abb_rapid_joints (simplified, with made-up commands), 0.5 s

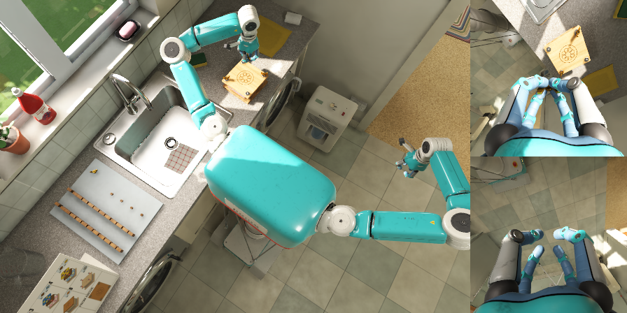R joints 115 85 -117 109 111 -73 96, 417 -383 231, 0 0 -100, 50 -86 0, 26, tips 0 -20 123, 20 0 123, 0 20 123, -20 0 123. L joints 95 88 -69 106 -67 103 144, 395 381 351, 1 0 -100, -23 97 0, 8, tips 0 9 122, 9 0 122, 0 -12 123, -12 0 124. Torso joints 555. Base. Camera -296 -118 1438, 27 24 -93, 61 -79 -3
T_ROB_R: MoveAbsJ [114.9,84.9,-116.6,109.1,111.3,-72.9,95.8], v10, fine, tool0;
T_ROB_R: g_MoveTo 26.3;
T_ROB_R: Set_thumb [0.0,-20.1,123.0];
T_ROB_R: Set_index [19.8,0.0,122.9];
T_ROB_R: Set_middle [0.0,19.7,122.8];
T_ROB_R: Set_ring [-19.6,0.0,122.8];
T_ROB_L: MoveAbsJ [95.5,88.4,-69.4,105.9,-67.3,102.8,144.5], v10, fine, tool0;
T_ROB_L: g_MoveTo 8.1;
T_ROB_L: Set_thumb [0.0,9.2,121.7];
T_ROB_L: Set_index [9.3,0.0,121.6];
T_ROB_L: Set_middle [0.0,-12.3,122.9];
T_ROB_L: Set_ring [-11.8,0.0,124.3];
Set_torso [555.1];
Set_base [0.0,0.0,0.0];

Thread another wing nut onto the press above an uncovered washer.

T_ROB_R: MoveAbsJ [114.8,84.9,-116.6,109.0,111.3,-72.8,95.8], v20, fine, tool0;
T_ROB_R: g_MoveTo 26.6;
T_ROB_R: Set_thumb [0.0,-20.0,122.6];
T_ROB_R: Set_index [20.0,0.0,123.0];
T_ROB_R: Set_middle [0.0,20.0,122.9];
T_ROB_R: Set_ring [-19.8,0.0,122.9];
T_ROB_L: MoveAbsJ [95.5,88.3,-69.4,105.8,-67.4,102.8,144.5], v20, fine, tool0;
T_ROB_L: g_MoveTo 0.0;
T_ROB_L: Set_thumb [-1.0,-1.7,115.9];
T_ROB_L: Set_index [-7.7,-3.0,111.6];
T_ROB_L: Set_middle [-2.0,11.6,106.3];
T_ROB_L: Set_ring [14.2,-3.0,107.3];
Set_base [-0.4,0.8,-0.8];
